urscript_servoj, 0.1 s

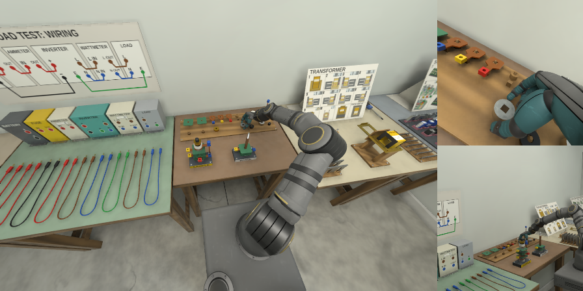R joints -125 -54 -133 83 -3 28 -20, 601 -105 15, 0 39 -92, 100 -1 0, 27, tips 13 12 105, 13 67 105, 5 37 63. Torso joints 476. Base. Head -10 52. Camera 14 145 613, 61 -11 -79, -17 -99 0
servoj([-2.1775, -0.9354, -2.3140, 1.4490, -0.0472, 0.4927, -0.3569])
rq_move(168)
set_thumb([0.013, 0.012, 0.105])
set_index([0.013, 0.067, 0.105])
set_middle([0.005, 0.037, 0.063])
set_torso([0.476])
set_base([0.000, 0.000, 0.0000])
set_head([-0.1733, 0.9087])

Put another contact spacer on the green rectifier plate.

servoj([-2.1769, -0.9350, -2.3141, 1.4505, -0.0470, 0.4915, -0.3574])
rq_move(184)
set_thumb([0.013, 0.018, 0.105])
set_index([0.013, 0.061, 0.105])
